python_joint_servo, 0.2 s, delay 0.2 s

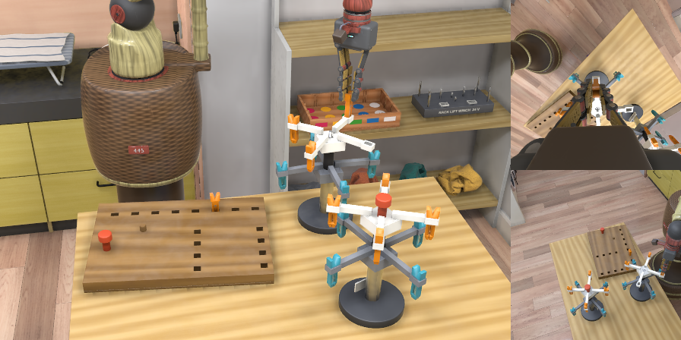R joints -53 31 15 64 -2 69 -91, 471 567 315, 3 -2 -100, 58 82 1, 13. Torso joints 276. Camera 1973 252 1059, -84 5 -54, 6 100 0
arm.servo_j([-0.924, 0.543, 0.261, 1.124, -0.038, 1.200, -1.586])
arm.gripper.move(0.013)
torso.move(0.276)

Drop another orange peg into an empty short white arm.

arm.servo_j([-0.923, 0.544, 0.267, 1.128, -0.038, 1.189, -1.586])
arm.gripper.move(0.009)
